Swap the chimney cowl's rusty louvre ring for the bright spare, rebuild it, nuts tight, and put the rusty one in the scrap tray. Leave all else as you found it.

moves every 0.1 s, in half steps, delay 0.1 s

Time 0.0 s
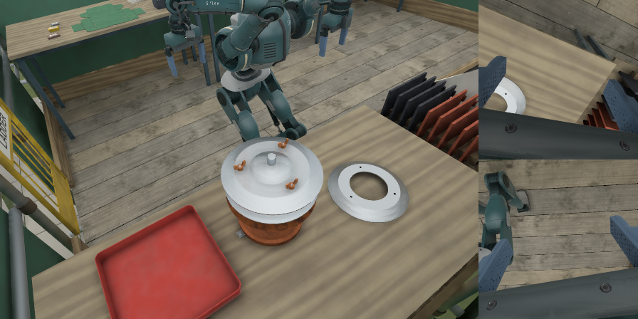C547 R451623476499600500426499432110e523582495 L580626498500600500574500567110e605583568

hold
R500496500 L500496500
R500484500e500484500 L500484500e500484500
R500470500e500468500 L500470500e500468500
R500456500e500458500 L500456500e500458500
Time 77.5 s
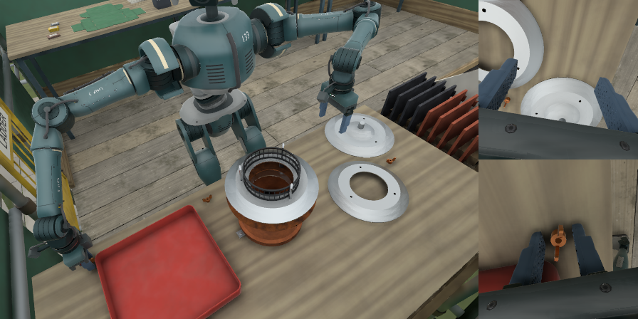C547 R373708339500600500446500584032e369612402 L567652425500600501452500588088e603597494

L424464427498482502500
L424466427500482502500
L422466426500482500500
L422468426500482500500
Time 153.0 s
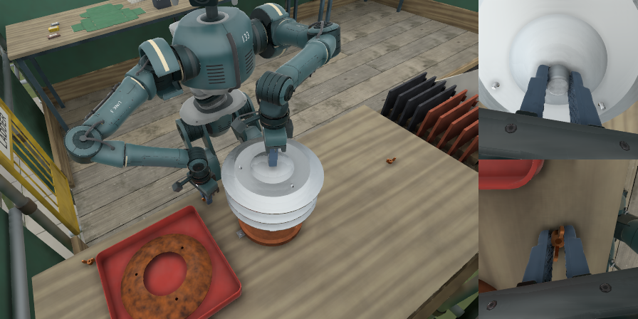C547 R461708394500600500430500571014e395620380 L515638376500600500497500600023e556589440

L500502500500488500500
L502500500500504500500
L502500500500520500500
L500500500498512500500
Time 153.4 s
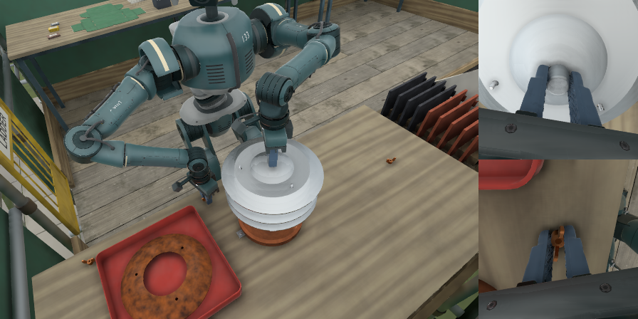C547 R461708394500600500430500571014e395620380 L515639376500600501497499600023e556590440

L500504500498498498521
L500504500498494500500
hold
hold
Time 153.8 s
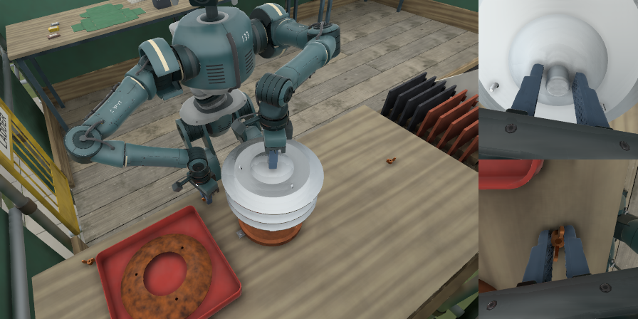C547 R461708394500600500430500571014e395620380 L515639376500600500497500600038e556590440

hold
hold
R500498500 L500498500
R500484500 L500488500
R500466500500498500500 L500474500
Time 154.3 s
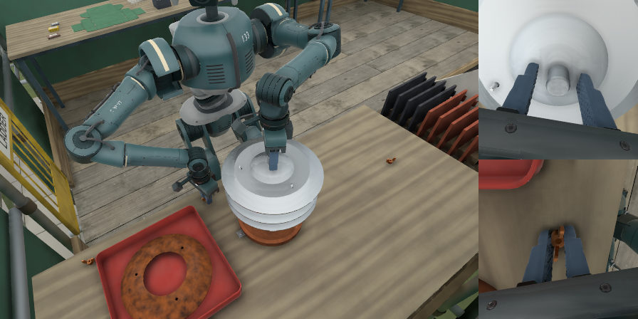C547 R461708394500600500430500571014e395620380 L515639376500600500497500600044e556590440

R500442500500496500500 L502454502500498500500
R500420500500492500500 L507442503500498500488
R500402500500490500500 L528450513500496500500
R500396502500488500500 L552470524500496500500
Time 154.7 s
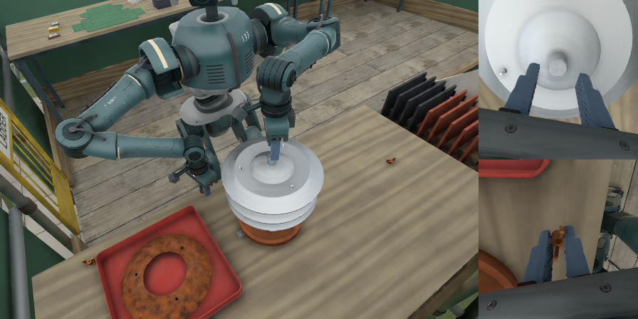C547 R461693394500600500427500568014e391615382 L516629377500600500496500600037e555586441

R500394502500488500500 L579494535500494500500
R500394500500488500500 L594514542500492500500
R500392500500488502500 L599528545502492500500
R502392498500488502500e498460502 L597534545502492500500
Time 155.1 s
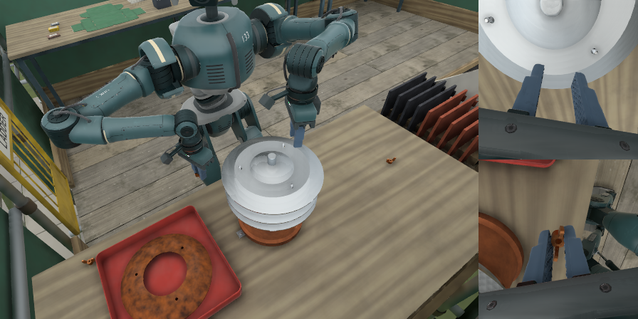C547 R461670394501600500421501562014e386608384 L534629384500600499491501600032e569585448

R511394494502488500500 L595538544500492498500
R525400486502488500500 L593542544500492498500
R545410476500488502500 L594544542502492500500e556518559
R564422465500490502500 L592546540502492500500
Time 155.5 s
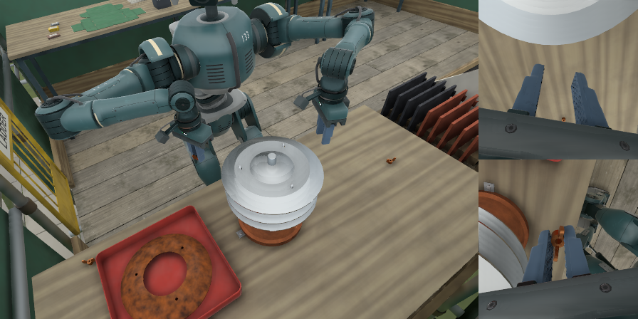C547 R464648392500600500416500554014e388601384 L554637394500600500485500599032e585589461

R575436457500490500500 L592548542500492500500
R582448454500488500500e581466471 L592552542500492500500
R586460453500488500500e586468476 L590552541500492500500
R591468450498488500500e587474480 L590552541500492498500
